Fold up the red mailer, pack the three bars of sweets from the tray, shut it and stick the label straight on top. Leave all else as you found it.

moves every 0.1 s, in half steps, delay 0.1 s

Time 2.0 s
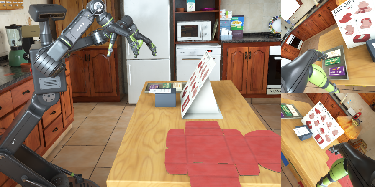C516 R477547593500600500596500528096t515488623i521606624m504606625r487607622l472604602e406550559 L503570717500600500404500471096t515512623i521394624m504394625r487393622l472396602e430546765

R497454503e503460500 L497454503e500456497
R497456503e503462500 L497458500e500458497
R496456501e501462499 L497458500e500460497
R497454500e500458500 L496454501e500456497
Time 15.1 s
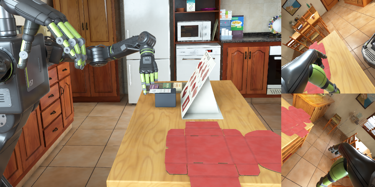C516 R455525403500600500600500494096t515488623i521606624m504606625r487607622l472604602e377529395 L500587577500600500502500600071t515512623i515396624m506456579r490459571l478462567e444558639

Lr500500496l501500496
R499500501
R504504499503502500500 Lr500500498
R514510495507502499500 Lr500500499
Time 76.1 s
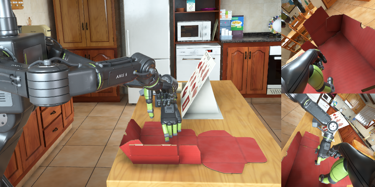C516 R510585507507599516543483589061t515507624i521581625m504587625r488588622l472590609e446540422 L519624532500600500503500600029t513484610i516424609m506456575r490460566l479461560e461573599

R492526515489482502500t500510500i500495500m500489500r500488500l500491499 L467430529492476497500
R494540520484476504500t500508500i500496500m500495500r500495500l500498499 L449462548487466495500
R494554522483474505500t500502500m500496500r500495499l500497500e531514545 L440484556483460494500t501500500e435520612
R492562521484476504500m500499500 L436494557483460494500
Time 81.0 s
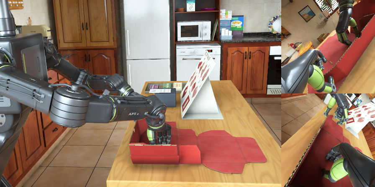C516 R508626512500600500519500598031t517522623i521567624m504569625r488572622l472574609e454559438 L501617558528595483419533548030t516484607i516423608m506456575r490460566l479461560e421587639

Rt498504500 L532490473505480509500
L529496467505482511500
Rt499506500 L527500461507484513500
Rt499507500 L523506454505486514500
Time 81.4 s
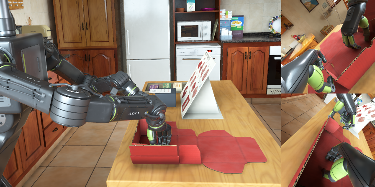C516 R508626512500600499519501598031t517522623i521567624m504569624r488572622l472574609e454559438 L508616553523597490410525537029t515483607i516423608m506456575r490460566l479461560e430592628

Ri500501501 L513514447507488516500
L502522443508492517500t501500500
L492526445506496519500t502500500
Rt498505499i500502500 L480530453505498517500
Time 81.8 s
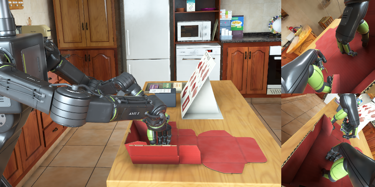C516 R508626512500600499519501598031t517522624i521567625m504570625r488572622l472574609e454559438 L509619542511599496406512531028t515483606i516423608m506456575r490460566l479461560e439595614

Rt498504500 L476532462505498514500t502501500
Rt498503500i500503500m500501500 L473530474504500510500
Rt498505500i500501500 L476524484503500509500
Rt499508499i500499500m500499500 L486510491501502504500
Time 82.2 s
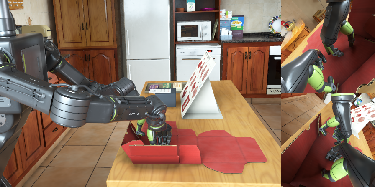C516 R508626512500600499519501598031t517523623i521568624m504570624r488572622l472574609e454559438 L503625535502600499405502531029t516483607i516423608m506456575r490460566l479461560e441597606

Rt499511499i500498500m500498500 L499490496499504499500
Rt499513498i500497500 L509464497496510493500
Rt499512498 L517442501493514487500
Rt499510499i500498500 L524428502493520484500e520472525
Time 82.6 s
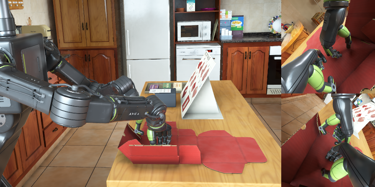C516 R508626512500600499519501598030t517523623i521568624m504568624r488572622l472574609e454559438 L503621533504600498407505535029t517483607i516423608m506456575r490460566l479461560e442597606

Rt498507499i500499500m500501500 L536434513493526484500e520464533
Rt498506500i499500500 L557460534495534491500t499500500
Rt498504500i500501500m500502500 L575482553496540496500
Rm500501501 L583492562497542497500
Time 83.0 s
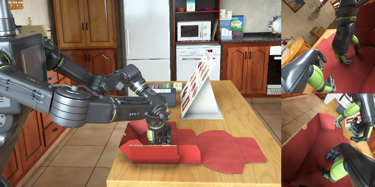C516 R508626512500600500519500598031t517523623i521568624m504569624r488572622l472574609e454559438 L513610537511599492417514555029t516483607i516423608m506456575r490460566l479461560e446590613

L584496564497542497500
Rt498507500i500500501 L586502565496542498500
Rt498508499i500499500 L580514562497540497500
L569536553501532499500
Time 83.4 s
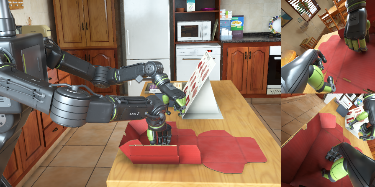C516 R509626512500600499519501598031t517522624i521567625m504569625r488572622l472574609e454559438 L531610551509599487438516577029t516483607i516423608m506456575r490460566l479461560e451580617

Rt498506499i500501500m500501500 L561554544504526502500
Rt498505500 L547560536504520502500
Rt498506500 L537560528504514502500
Rt498509499i500499500 L526556522504508502500
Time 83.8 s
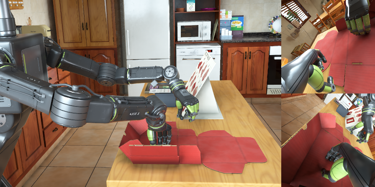C516 R509626512500600499519501598031t517522623i521567624m504569624r488572622l472574609e454559438 L543621560506599487453514587029t516483607i516423608m506456575r490460566l479461560e458575606

Rt499510499m500500501 L512544510503504500500
L503530503
L500516503
Rt498509499 L500506503
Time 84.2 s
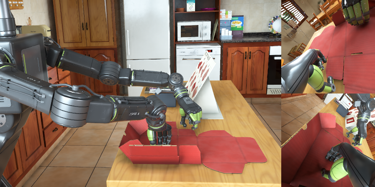C516 R509626512500600499519501598031t517522623i521567624m504569624r488572622l472574609e454559438 L545629561505599488456513589029t516483607i516423608m506456575r490460566l479461560e463571597

hold
Rt498508499i499500500
Rt498507500
hold
Ri500501501 L503500503
Rt498506500m500501500
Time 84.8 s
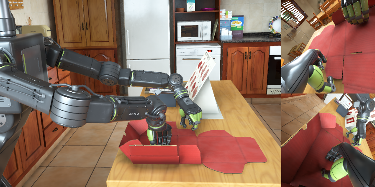C516 R509626512500600499519501598031t517522624i520567624m504569625r488572622l472574609e454559438 L545630562505599489456512589029t516483607i516423608m506456575r490460566l479461560e462572597

Rt498505500
Rt498504500i500502500
Rt498503500i500503500m500501500
Rt498502500
Rt498504500i500502501 L498502504
Rt498508499i500500501m500499500 L498504510
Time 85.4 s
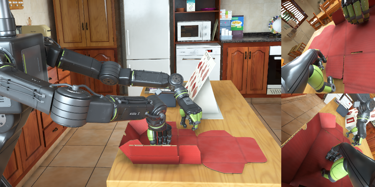C516 R509626512500600499519501598031t518522623i521567624m504570624r488572622l472574609e454559438 L545630562505599489456512589029t516483607i516423608m506456575r490460566l479461560e463571596

Rt498512499i500498500 L498504513
L497502511
Rt498510499i500499500 L497502511
R492536500501498499500t498507499i500501500 L498504510
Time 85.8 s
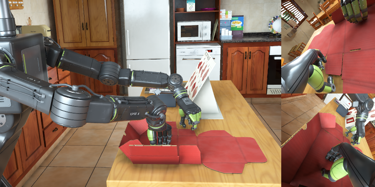C516 R509626512500600499519501598030t518523624i521567625m504569624r488572622l472574609e454559438 L545630564505599489456512589029t516483607i516423608m506456575r490460566l479461560e462572598

Rt498505500m500501501 L500506506
Rt498503500i500502501 L499508501
Rm500502501 L500508500
Ri500503501 L500500500
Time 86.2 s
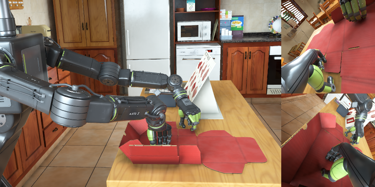C516 R509626512500600499519501598030t518523624i521567624m504569625r488572622l472574609e454559438 L544632565505599489456512589029t516483607i516423608m506456575r490460566l479461560e462572598

Rt497502501
hold
hold
hold
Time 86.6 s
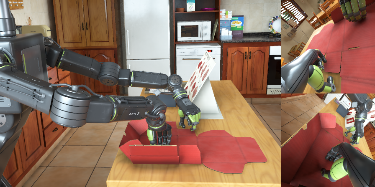C516 R509626512500600499519501598031t518522624i520567625m504569625r488572622l472574609e454559438 L544631565505599489456512589029t516483607i516423608m506456575r490460566l479461560e462572598

hold
L501500499
L499502484
Rt497501500 L498502472
L498502477
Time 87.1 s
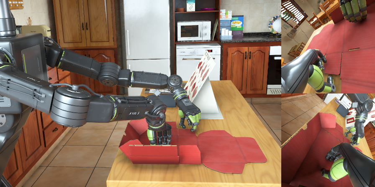C516 R509626512500600499519501598031t518522624i520567625m504569625r488572622l472574609e454559438 L544632563505599489456512589029t516483607i516423608m506456575r490460566l479461560e462573598

L499500490t501500500
Ri501504501
Rt498503500
Rt498504500i500503500 Lt503499500
hold
Rt498505500m499501500 L499500493
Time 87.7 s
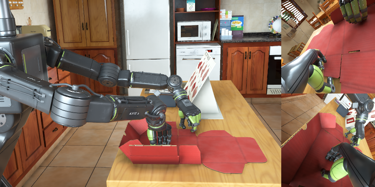C516 R509626512501600499519501598032t518521624i521567624m505569625r488572622l472574609e454559438 L544631562505599489456512589030t515484607i516423608m506456575r490460566l479461560e462573597

Rt498508499i500500501 L499494490496500498500t503498499
Rt498510499i500499500m499500500 L499488490494500497500
Rt498512499i500498500m500499500 L498482489490500495500t504498499
Rt498511499 L499478487487500495500
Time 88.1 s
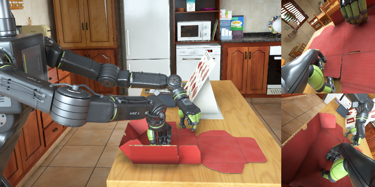C516 R509626512500600499519501598032t518521624i521567624m504569624r488572622l472574609e454559438 L544630562507599487456515589030t515485607i516423608m506456575r490460566l479461560e461574599

Rt498510499i500499500 L499478487486500494500t504497498
Rt498508499m500501500 L498478486486500494500t504497498
Rt498507499i500501500 L498478483485500492500t504497498
Rt498506500 L498476480482500492500
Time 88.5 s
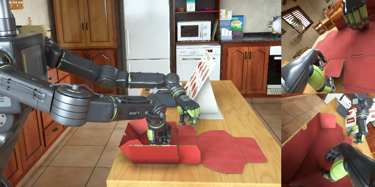C516 R509626512500600499519501598032t518521624i521567624m504569624r488572622l472574609e454559438 L544625561511597478457525587029t515484607i516423608m506456575r490460566l479461560e459577602

L496476479480500491500
Rt498510499i500499500 L496476479480500491500t504498499
Rt498511498 L497480476479500492500
Rm500499500 L497480473478500491500
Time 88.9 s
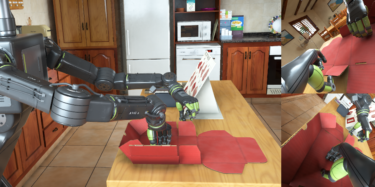C516 R509626512501600498519501598032t518521624i520568624m504569624r488572622l472574609e454559438 L544619559518592465459539583027t516482606i516423608m506456575r490460566l479461560e456580605

Rt498511499 L495482469479500489500t503500500
L494486464480498491500t502501500
Rt498511499i500498500 L493488452483498494500t501502500
Rt498510499 L493494440t501503501
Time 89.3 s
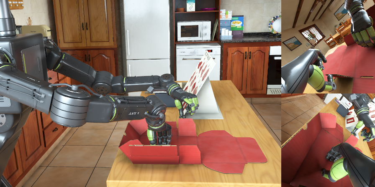C516 R509626512501600499519501598031t517523624i520568624m504569624r488572622l472574609e454559438 L543613553524585452462553576025t518480605i516423608m506456575r490460566l479461560e453584605

Rt498508499i501499500m500501500 L495508436501498501500t501504501
Rt498506500 L496518438511498506500t500506501
Rt498505500i500500501 L499516449517498509500
Rt498504500m500501501 L500518462520498509500t499502500
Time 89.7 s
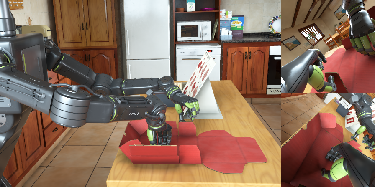C516 R509626512500600499519501598031t518523624i521568624m504569624r488572622l472574609e454559438 L542614539522587456460549577029t518484607i516423608m506456575r490460566l479461560e453586601

L501524469521500511500e520476484
Rt498504500i500502500 L500528467521500511500t499501500e521476478
Rt498503500m500501500 L498532469520500509500t499501500
L498538469517500509500t499500500
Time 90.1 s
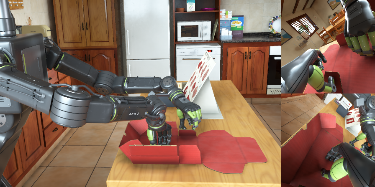C516 R509626512500600500519500598032t518522624i521568625m504570625r488572622l472574609e454559438 L541620533515594470457534584030t517485607i516423608m506456575r490460566l479461560e457582597

L499538476512500507500t499500499
Rt498506499i500500501 L501530483508500503500t499499499
Rt498509499i500499500m500499500 L499510493504500502500
Rt498510499i500498500 L500484500503502500500
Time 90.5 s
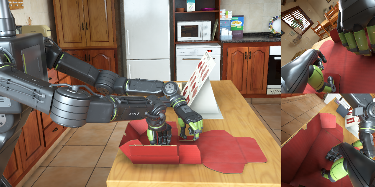C516 R509626512501600499519500598032t518522623i521568625m504570625r488572622l472574609e454559438 L541627528511597478456525586029t516484607i516423608m506456575r490460566l479461560e459580589

L500454508504506502500
Ri500499500 L494432514504508502500
Rt498508499 L472432534504506502500
Rt498507499 L447442558506504503500
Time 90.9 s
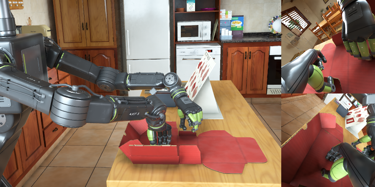C516 R509626512500600500519500598031t518523623i521568625m504569625r488572622l472574609e454559438 L540617530510598480459522589029t515484607i516423608m506456575r490460566l479461560e461577592

Rt498506500i501500500m500501500 L430458577504502504500
Rt498505500 L429470588504500504500
Rt498506500 L441492601504500504500
Rt498508499i500499500 L455510613504500504500
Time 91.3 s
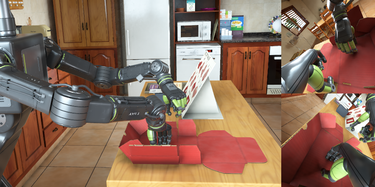C516 R509626512500600499519500598032t518522623i521568624m504570624r488572622l472574609e454559438 L526608547508598484459518590029t515484607i516423608m506456575r490460566l479461560e453579612

Rt498509499m500499500 L465524621504500504500e448496579
L471530621504500504500
Rt498510499i500498500 L478540614
L485550604503502503500
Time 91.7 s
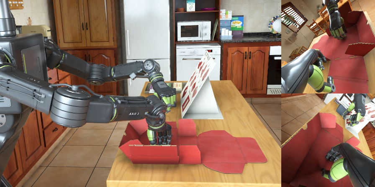C516 R509626512501600499519501598031t518522623i521568624m504569624r488572622l472574609e454559438 L518614573506599487459514590029t515484607i516423608m506456575r490460566l479461560e442579629

Rt498509499i500499500 L496562583
Rt498508499m500501500 L502566561
Rt498507499 L503556533
Rt498507500i500500501 L504538510
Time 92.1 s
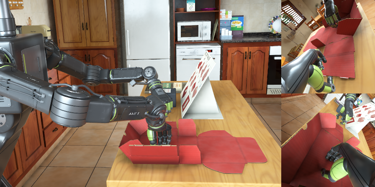C516 R509626512501600499519501598031t518522623i521568624m504569624r488572622l472574609e454559438 L517627590505599488459513590029t515484607i516423608m506456575r490460566l479461560e436581634

L503520500
Rt498510499i500499500
Rt498509499
Rt498507499i500501500
Rt498505500
hold
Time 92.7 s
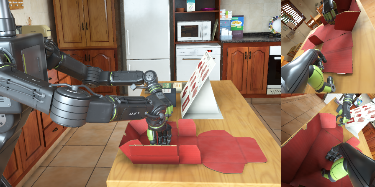C516 R509626512500600499519501598032t518522624i521568624m504570624r488572622l472574609e454559438 L517630590505599488459513590029t515484607i516423608m506456575r490460566l479461560e436583632

Rt498506500
L500498497
hold
L501500499
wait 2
L501502499
